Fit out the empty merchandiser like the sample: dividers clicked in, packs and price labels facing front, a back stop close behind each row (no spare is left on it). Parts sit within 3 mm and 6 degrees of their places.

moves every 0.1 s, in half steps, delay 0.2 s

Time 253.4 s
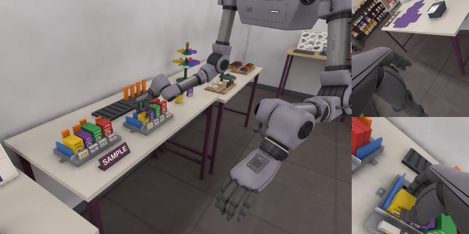C528 R463637520500600499416500555029t516524624i522568626m505568625r488543556l472540551e557568537 L545605354500600500586500551096t515512623i526395624m505394625r484394622l460398603e630562416

hold
Rt501509498i500495498m500497499
Rt500503500i500498500m500499500
Rt500499500i500501500m500501500
hold
Rt500499500i500501500m500501500
Ri500501500m500501500
Rt500497500i500503500m500503500
Rt500495500i501506500m500505500r500499503l500499502
Rt500496500r500498506l501498505
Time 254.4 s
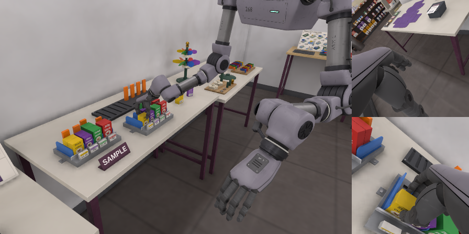C528 R463638520500600499416500555033t515522625i522570626m505570625r488543556l472540551e557568537 L545605354500600500586500551096t515512623i526395624m505394625r484394622l460398603e630562416

Rt500499500i500503500r500497507l501497506
R500496500r500498506l500498505
R500478500r500499504l500500504
R502460504500496500500r500500503l500500502
R510450520500466500500
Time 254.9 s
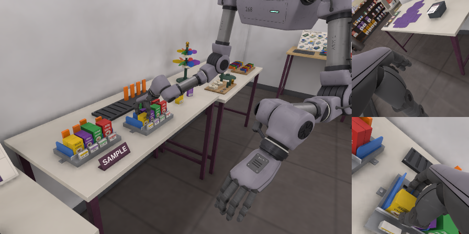C528 R463638520500600499416500555042t515518625i523575626m505575626r489540563l473537557e557568537 L545605354500600500586500551096t515512623i526395624m505394625r484394622l460398603e630562416

R519450541500434500500l500500501
R528462560501416498500
R530474567500408500500
R532484571500406500500
R537490574500406500500
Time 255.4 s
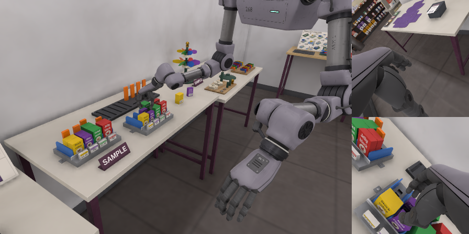C528 R467627527500600500402500518042t515518625i523575626m505575625r489540566l473538559e566568554 L545605354500600500586500551096t515512623i526395624m505394625r484394622l460398603e630562416

R541492580498404499500
R543494583498408499500
R541496582498416499500
R538500577498426499500
R536502573498432499500
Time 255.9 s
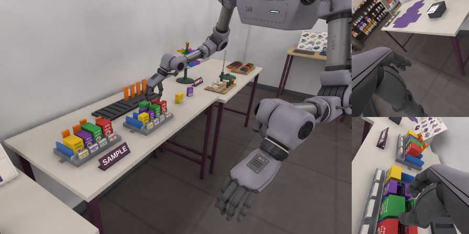C528 R476624545500600501417501444042t515518625i523575626m505575626r489540566l473538560e563548598 L545605354500600500586500551096t515512623i526395624m505394625r484394622l460398603e630562416

R537502574498434499500
R536502576500436497500
R540502581500432497500
R548504594500424497500
R554506606498416499500
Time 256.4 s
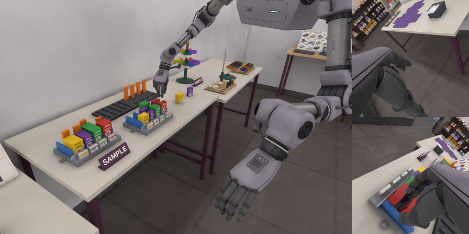C528 R486624564500600500470500405042t515518625i523575626m505575626r489540566l473538560e544521617 L545605354500600500586500551096t515512623i526395624m505394625r484394622l460398603e630562416

R559510615498412499500
R563514618501414498500
R565520622501414498500
R560526611501424498500
R546534586502442497500
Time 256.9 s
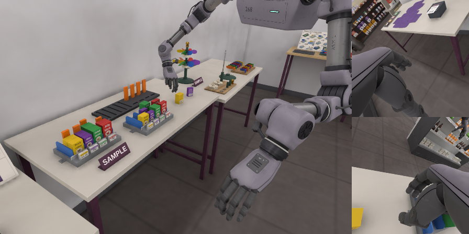C528 R502626593499600499548500412042t515518625i523575626m505575626r489540566l473538560e539517617 L545605354500600500586500551096t515512623i526395624m505394625r484394622l460398603e630562416

R530532557504464498500
R514518525503484500500
hold
hold
hold
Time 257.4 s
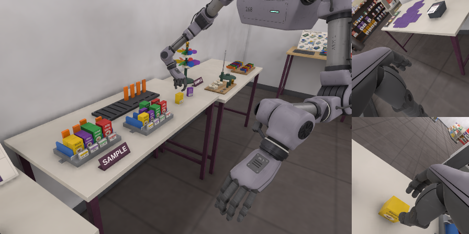C528 R513633612500600499582500443042t515518625i523575626m505575626r489540566l473538560e543526614 L545605354500600500586500551096t515512623i526395624m505394625r484394622l460398603e630562416

R499520502t500498500i500502500m500502500
R499536502501502498500t500497500m500503500
R500540497
R500532500502502501500
R499528502
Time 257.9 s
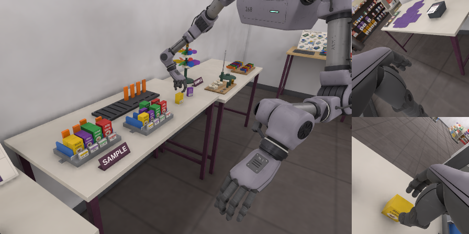C528 R512637613500600500582499442045t515517625i523577626m505576626r489540566l473538560e544531611 L545605354500600500586500551096t515512623i526395624m505394625r484394622l460398603e630562416

R500526500
R500516500
hold
hold
hold
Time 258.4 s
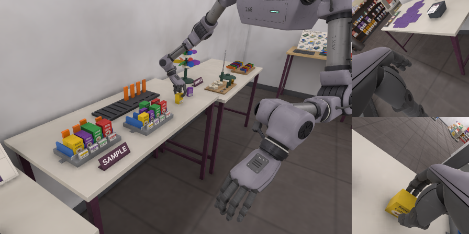C528 R512644612500600500581500441047t515516625i523577626m505578626r489540566l473538560e543539604 L545605354500600500586500551096t515512623i526395624m505394625r484394622l460398603e630562416

hold
hold
hold
R501498498
hold
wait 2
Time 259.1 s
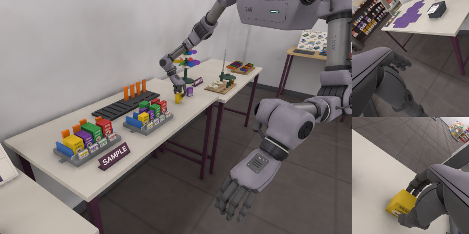C528 R513643612500600500581500442047t515516625i523577626m505578626r489540566l473538560e543538604 L545605354500600500586500551096t515512623i526395624m505394625r484394622l460398603e630562416

Rt500505500i500495500m500496500
Rt500506500i499494500m500495500
Rt500506500i499494500m500495500
Rt500505500i499493500m500494500
Rt500505500i499493500m500495500
Rt500505500i499493500m500494500
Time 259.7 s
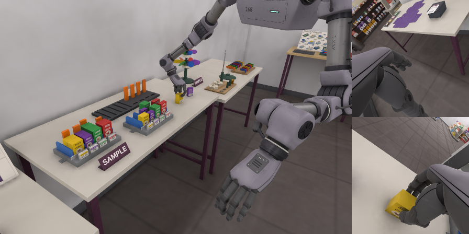C528 R513643612500600500581500442036t515521625i523571626m505573626r489540566l473538560e543538605 L545605354500600500586500551096t515512623i526395624m505394625r484394622l460398603e630562416

Rt500500499i500499499m500494499
Rt500505499i500495499m500498499
Rt501511497i499494498m500498498r500500498l500500498
Rt501515497i499492498m500497498r500500497
R500490500l500500497
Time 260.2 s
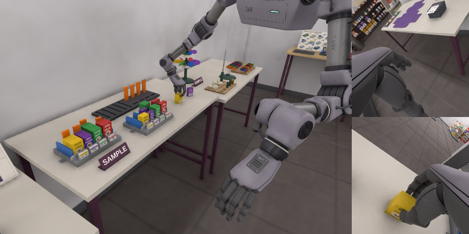C528 R513644612500600500581500442031t515522625i522567626m505568625r489540566l473538560e543538605 L545605354500600500586500551096t515512623i526395624m505394625r484394622l460398603e630562416

R499472502m500495499r500500497
R488446489500512500500r500500497l500500498
R470422463499534502500l500500498
R452414433499556502500r500500497l500500498
R439428411497574500500
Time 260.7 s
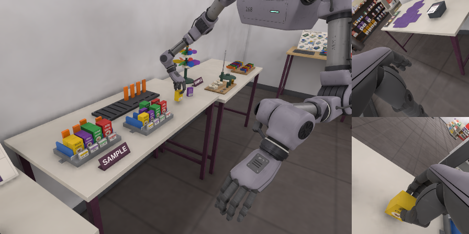C528 R511636610500600501577501436029t514523624i522567626m505568625r489540561l473538556e544532610 L545605354500600500586500551096t515512623i526395624m505394625r484394622l460398603e630562416

R431442398496586502500t502513497r500501497l500501498
R427452397495590504500
R429460404496588505500
R435468410498584503500t502512498r500501499l500501498
R444476424500576503500
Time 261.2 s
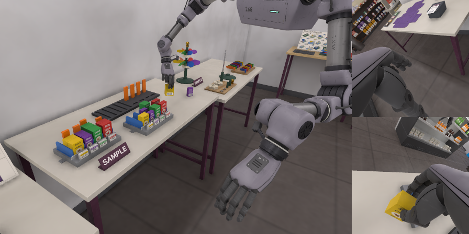C528 R494619586498600501517501401029t515523624i522567626m505568625r488541557l473539553e532505619 L545605354500600500586500551096t515512623i526395624m505394625r484394622l460398603e630562416

R456484441500560503500
R471490462499538504500t502513497r500501499l500501499
R484494478498520503500
R491496489
hold
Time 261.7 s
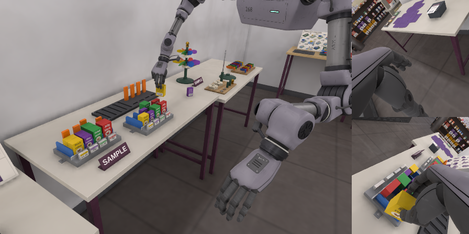C528 R483614572497600503467502406029t515523624i522567626m505568625r488542556l472540551e525496618 L545605354500600500586500551096t515512623i526395624m505394625r484394622l460398603e630562416

hold
R498500499500500503500
hold
hold
hold
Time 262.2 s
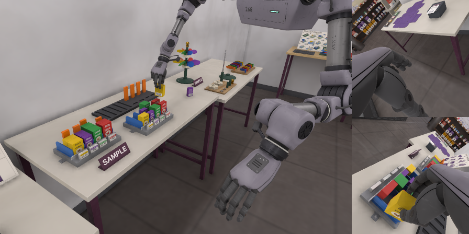C528 R482614570496600502464501407029t515523624i522567626m505568625r488543556l472540551e526497619 L545605354500600500586500551096t515512623i526395624m505394625r484394622l460398603e630562416

R488500489
R479498477500502500500
R474498471500504500500
R468494469500506503500
R468494466500516503500
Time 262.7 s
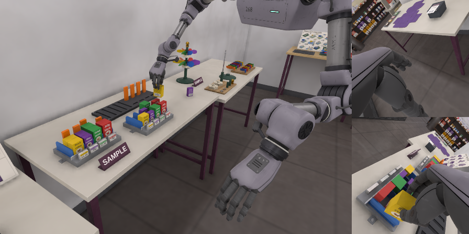C528 R480614567496600502463501407029t515523624i522567626m505568625r488543556l472540551e532503620 L545605354500600500586500551096t515512623i526395624m505394625r484394622l460398603e630562416

R467494461500530503500
R461496454500544503500
R458498449500554503500
R451498442502566504500t500512497
R449498438503574502500
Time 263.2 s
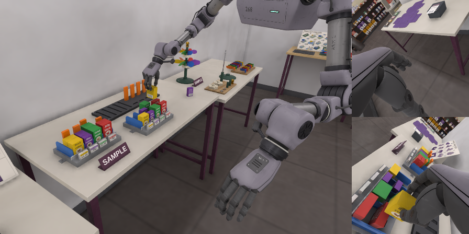C528 R471612559496600504445501416029t515523624i522567626m505568625r488543556l472540551e545523616 L545605354500600500586500551096t515512623i526395624m505394625r484394622l460398603e630562416

R450500433503584502500
R452500433503588502500
R457502437503590502500
R460504439506590502500
R465516442506590502500
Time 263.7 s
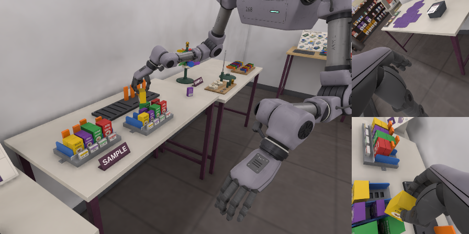C528 R457612541499600508402501479029t514523624i522567626m505568625r488543556l472540551e555558583 L545605354500600500586500551096t515512623i526395624m505394625r484394622l460398603e630562416

R469528448504584501500
R475534459506568499500t502512498m500495498
R481530469506546499500
R490520483504524498500
R498508493
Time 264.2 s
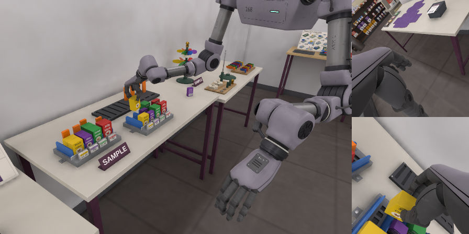C528 R449618528506599510413500550029t515523624i522567626m505568625r488543556l472540551e546567543 L545605354500600500586500551096t515512623i526395624m505394625r484394622l460398603e630562416

R500502500500502500500
hold
hold
R499508502
R497516500
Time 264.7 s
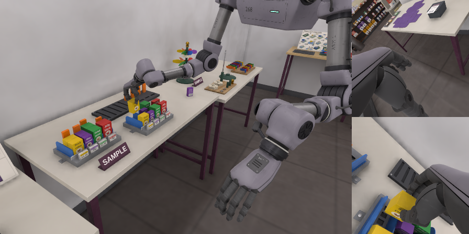C528 R448620526507599510417500556029t515523624i522567626m505568625r488543556l472540551e542566537 L545605354500600500586500551096t515512623i526395624m505394625r484394622l460398603e630562416

R499526502498500499500
R502532504
R504528505
R500516500
R496506495
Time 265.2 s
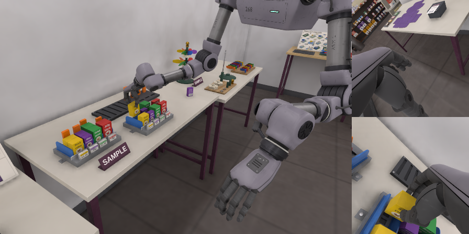C528 R449626527507599509417501556029t515523624i522567626m505568625r488543556l472540551e542566537 L545605354500600500586500551096t515512623i526395624m505394625r484394622l460398603e630562416

R496504492
R498510499495500504500
R504516505491500506500
R508526513487500508500
R507532510487500508500
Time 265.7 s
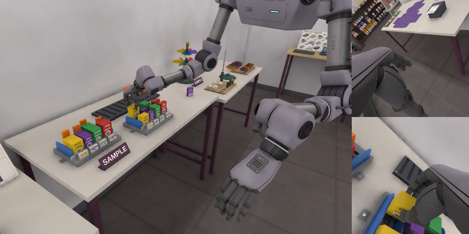C528 R448629526506600507417501556029t515523624i522567626m505567625r488543556l472540551e541565537 L545605354500600500586500551096t515512623i526395624m505394625r484394622l460398603e630562416

R504532508491500506500
R502528501
R500522500
R500514500
hold
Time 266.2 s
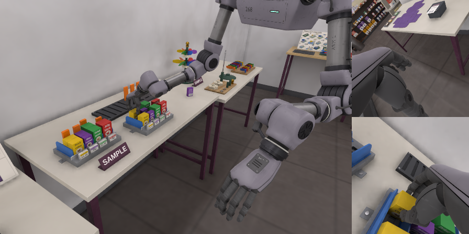C528 R449637528501600499417502556029t515523624i522567626m505567625r488543556l472540551e544566541 L545605354500600500586500551096t515512623i526395624m505394625r484394622l460398603e630562416

hold
Rt502510498i500495499m500497499
R500504500t501503500i500498500m500499500
Rt500499500i500501500m500501500
hold
Ri500501500m500501500
Rt500499500i500501500m500501500
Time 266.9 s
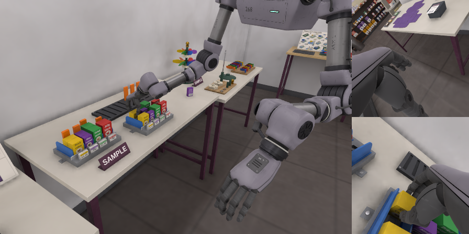C528 R449638528501600499417501555032t515521625i522567626m505568625r488543556l472540551e544566540 L545605354500600500586500551096t515512623i526395624m505394625r484394622l460398603e630562416

Rt500497500i500503500m500503500
Rt500495500i501507500m500505500r500499503l500499502
Rt500497500m500505500r500499505l500499504
Rt501500500r500499506l500499504
R500496500r500499506l500499505
R500478500t500502500r500499505l500499504
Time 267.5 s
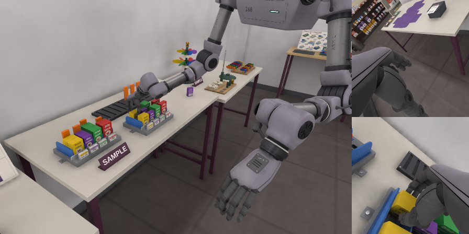C528 R449638528501600499417501555042t515517625i523574626m505573625r488542558l472539553e543566540 L545605354500600500586500551096t515512623i526395624m505394625r484394622l460398603e630562416

R496458505500494500500r500499504l500499504
R477448525502466501500
R458448551500436500500
R460458575500416500500
R479472583500406500500
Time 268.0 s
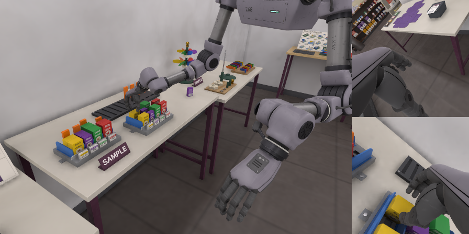C528 R447631529501600500412501547041t515519625i523575626m505574625r489540566l473538559e545566545 L545605354500600500586500551096t515512623i526395624m505394625r484394622l460398603e630562416

R509486589500404500500
R534488592497408500500
R559492595497412500500
R575496594497418500500
R585500584498428499500
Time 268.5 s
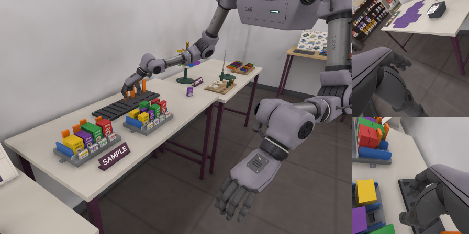C528 R445624551501600501405501469041t515519625i523575626m505574625r489540566l473538559e543556582 L545605354500600500586500551096t515512623i526395624m505394625r484394622l460398603e630562416

R588502579498436499500
R597508578498442499500
R605512580498444499500
R596516568500452497500
R575520553500464497500
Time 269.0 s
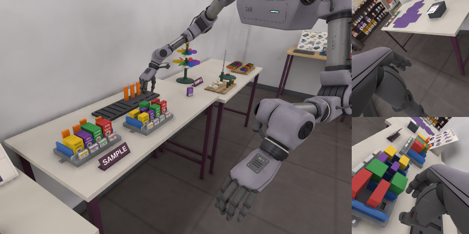C528 R468625573499600501444501417041t515519625i523575626m505574625r489540566l473538559e542527612 L545605354500600500586500551096t515512623i526395624m505394625r484394622l460398603e630562416

R549520531498476499500
R521512515
R504502505500498497500
hold
R502500501
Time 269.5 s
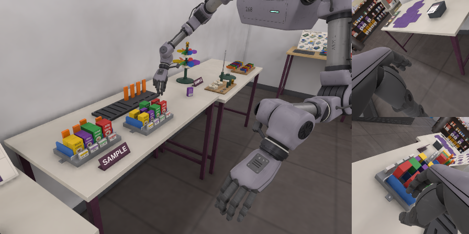C528 R485629584499600500470500405041t515519625i523575626m505574625r489540566l473538559e541518617 L545605354500600500586500551096t515512623i526395624m505394625r484394622l460398603e630562416

hold
hold
R502502501
hold
hold
hold
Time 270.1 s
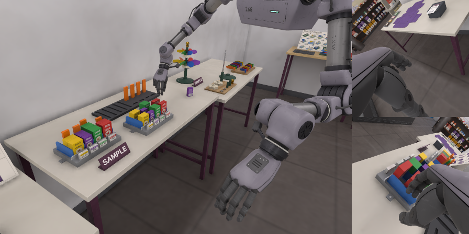C528 R485629585500600500470500405041t515519625i523575626m505574625r489540566l473538559e541519617 L545605354500600500586500551096t515512623i526395624m505394625r484394622l460398603e630562416

B497498496
B487491486
B473482473
B461475462
B455472457
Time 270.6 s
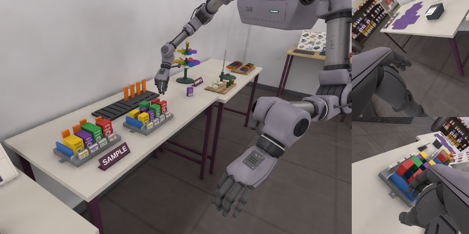C528 R489629590500600500467500406041t515519625i523575626m505574625r489540566l473538559e543519620 L543604358500600500587500549096t515512623i526395624m505394625r484394622l460398603e629562417

B455473457
B463477465
B476485477
B491494490
hold
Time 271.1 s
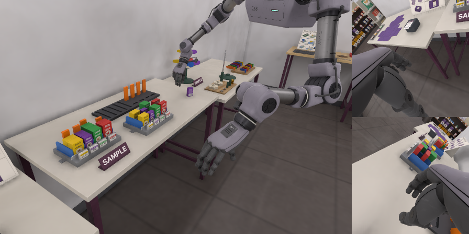C528 R514629626500600500455501411041t515519625i523575626m505574625r489540566l473538559e574519649 L537605389500600500593500537096t515512623i526395624m505394625r484394622l460398603e630562436

hold
hold
hold
hold
hold
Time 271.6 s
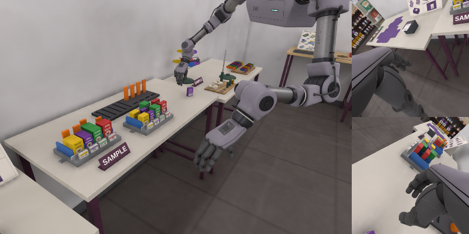C528 R517629630500600500453500412041t515519625i523575626m505574625r489540566l473538559e577519651 L536605392500600500593500535096t515512623i526395624m505394625r484394622l460398603e630562438

R502498501500496500500
R510492507500474500500
R524488519500448500500
R547500550500432500500
R565518576500430500500
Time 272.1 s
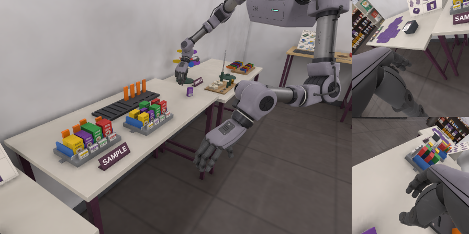C528 R518628631500600500465500406041t515519625i523575626m505574625r489540566l473538559e576518652 L536605392500600500593500535096t515512623i526395624m505394625r484394622l460398603e630562438

R561528572498446499500
R544530555498466499500
R523520529501484498500
R510508512
hold
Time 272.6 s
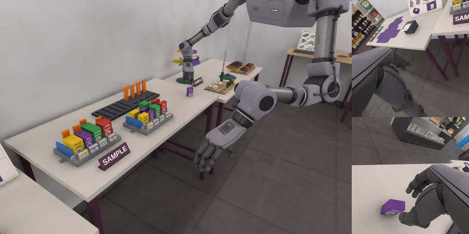C528 R532633646499600499512499401041t515519625i523575626m505574625r489540566l473538559e575525648 L536605392500600500593500535096t515512623i526395624m505394625r484394622l460398603e630562438

hold
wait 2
R498500499
R496500498
hold
hold
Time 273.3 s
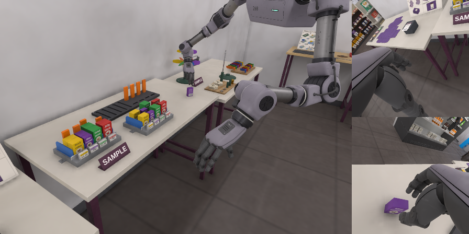C528 R532633647500600500513500401041t515519625i523575626m505574625r489540566l473538559e575526647 L536605392500600500593500535096t515512623i526395624m505394625r484394622l460398603e630562438

hold
R501510494500476500500t500501499i500498499
R503520490500454500500t501506499i500496499m500498500r500500499
R500524487500448500500t500502500i500498500m500499500r500499500
R500524491500452500500t500501500r500499500
R500526496500470500500t500504500i500498500m500497500r500500499l500500499
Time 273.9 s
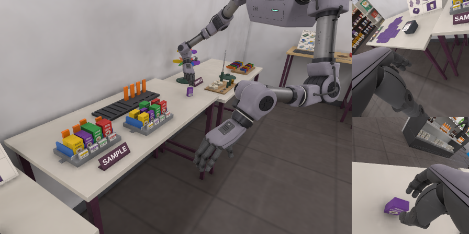C528 R532635646500600500529500404038t515521624i523573625m505574625r489540566l473538559e573531644 L536605392500600500593500535096t515512623i526395624m505394625r484394622l460398603e630562438

R501528498t500501500i500499500m500500501r500501500l500499500
R502526501t500499500m500499500
R500524500i500501500r500500501l500500501
R498514499
hold
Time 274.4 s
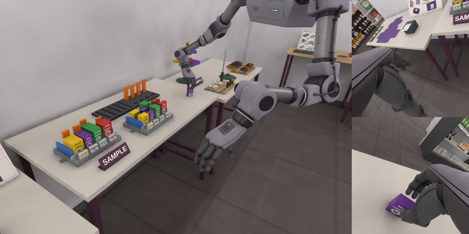C528 R532642644500600499549500413034t515523624i523571625m505572626r489540566l473537559e569541635 L536605392500600500593500535096t515512623i526395624m505394625r484394622l460398603e630562438

hold
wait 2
Rt500503500i500497500m500497500
Rt500504500i500495500m500495500
Rt500504500
Rt500504500i500495500m500495500
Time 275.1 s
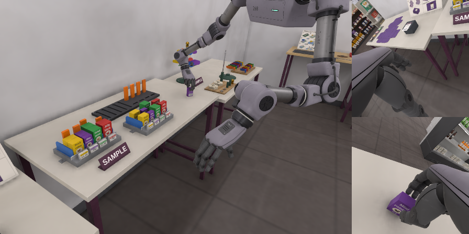C528 R532644644500600500549500413034t515522624i523572625m505571625r489540566l473538560e567542633 L536605392500600500593500535096t515512623i526395624m505394625r484394622l460398603e630562438

Rt500503500i500495500m500495500
Rt500503500i500495500m500495500
Rt500503500i500495500m500495500
Rt500499500i500495500m500495500
Rt500502499i500499499m500499499
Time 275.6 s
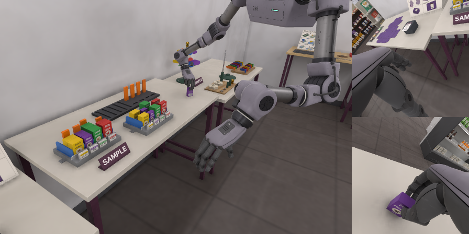C528 R532644644500600500549500413021t515527624i522564625m505563625r489540566l473538560e567542633 L536605392500600500593500535096t515512623i526395624m505394625r484394622l460398603e630562438

Rt501508498i500498499m500499499r500500498l500500498
Rt501514497i500497499m500498498r500500497
Rt501512497i500496499m500496498l500500497
R500490500i500494498m500494498r500500497
R500472500i499493498r500500497l500500498
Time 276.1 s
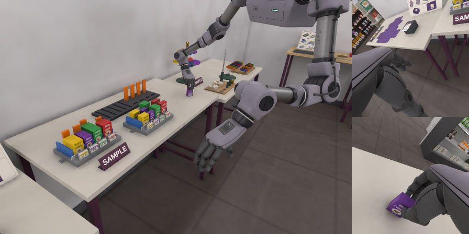C528 R532644644500600500549500413019t515529624i522563625m505562625r489540564l473538558e567542633 L536605392500600500593500535096t515512623i526395624m505394625r484394622l460398603e630562438

R488454488500510500500l500500498
R466444456500528500500r500500497l500500498
R447442427499544502500
R437448411498556504500r500501497l500501498
R430454406498564504500
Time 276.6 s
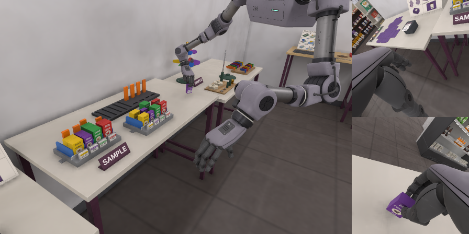C528 R530637642500600500544500410018t515529624i522562625m505562625r489540561l473538555e572535641 L536605392500600500594500535096t515512623i526395624m505394625r484394622l460398603e630562438

R429458408498568504500
R430460410498572504500r500501498l500501498
R437466420500570504500
R439468424500568504500
R442468427499568506500
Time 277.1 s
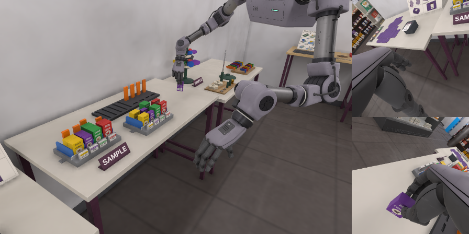C528 R511623617498600502485501401018t515529624i522562625m505561625r488541557l473539553e575523649 L536605392500600500593500535096t515512623i526395624m505394625r484394622l460398603e630562438

R444468432499568506500
R446470438502572505500
R444470441504578506500
R445470444504584506500
R449474450505586504500
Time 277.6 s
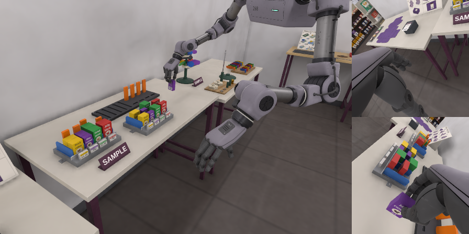C528 R498616601498600503435501424018t515529624i522562625m505561625r488542556l472539552e584536642 L536605392500600500593500535096t515512623i526395624m505394625r484394622l460398603e630562438

R457488461505580503500
R468504473505566503500
R481512484504546502500
R490508493502522501500
hold
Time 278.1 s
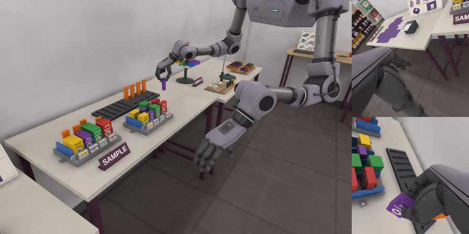C528 R485611588500600508400501491018t515529624i522562625m505561625r488542556l472539552e588560610 L536605392500600500593500536096t515512623i526395624m505394625r484394622l460398603e630562438

hold
hold
R500500500 B504500505
B515499519
B528498536
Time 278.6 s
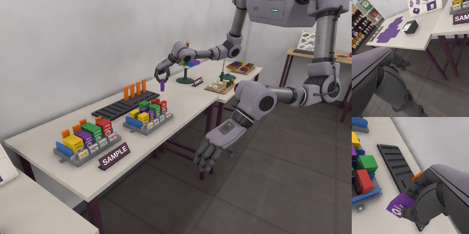C528 R484612587500600509400500500018t515529624i522562625m505561625r488542556l472539552e587563605 L536605392500600500593500535096t515512623i526395624m505394625r484394622l460398603e630562438

B535497545
B532497542
B521498529
hold
hold
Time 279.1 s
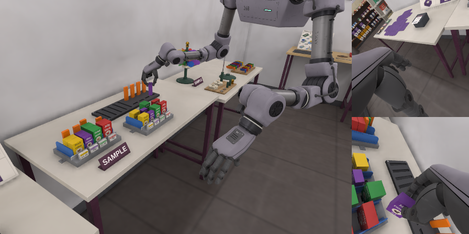C528 R465612567499600509401500489018t515529624i522562625m505561625r488542556l472539552e565563597 L539605379500600500589500546096t515512623i526395624m505394625r484394622l460398603e627562436

hold
hold
hold
hold
R484492477500522500500
